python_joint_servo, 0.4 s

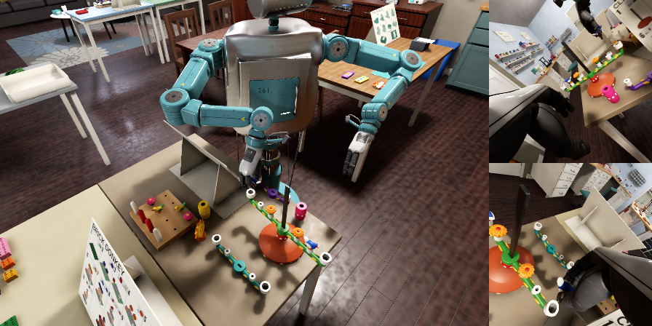R joints 83 27 -88 104 55 -102 116, 479 -118 970, -14 12 -98, 73 -65 -19, 15, tips 16 30 125, 21 60 125, 4 61 125. L joints 17 78 -42 129 36 -26 31, 400 251 926, 21 -14 -97, -79 56 -26, 59, tips 15 -10 124, 21 -83 125, 4 -84 125. Torso joints 348. Base. Camera 1112 -171 1628, -74 3 -67, 7 100 -3
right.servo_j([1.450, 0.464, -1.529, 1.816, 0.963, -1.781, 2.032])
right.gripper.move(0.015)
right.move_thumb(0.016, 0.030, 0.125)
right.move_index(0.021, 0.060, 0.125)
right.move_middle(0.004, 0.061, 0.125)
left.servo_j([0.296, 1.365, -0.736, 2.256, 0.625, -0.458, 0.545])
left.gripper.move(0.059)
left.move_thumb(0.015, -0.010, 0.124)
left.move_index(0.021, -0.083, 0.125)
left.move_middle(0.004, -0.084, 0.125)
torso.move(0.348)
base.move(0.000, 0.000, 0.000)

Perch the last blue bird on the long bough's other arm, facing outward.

right.servo_j([1.349, 0.318, -1.581, 1.594, 0.892, -1.756, 2.213])
right.gripper.move(0.000)
right.move_thumb(0.016, 0.036, 0.123)
right.move_index(0.021, 0.057, 0.124)
right.move_middle(0.004, 0.058, 0.125)
left.servo_j([0.291, 1.361, -0.738, 2.251, 0.619, -0.454, 0.544])
left.move_thumb(0.015, -0.009, 0.124)
left.move_index(0.021, -0.084, 0.125)
torso.move(0.351)
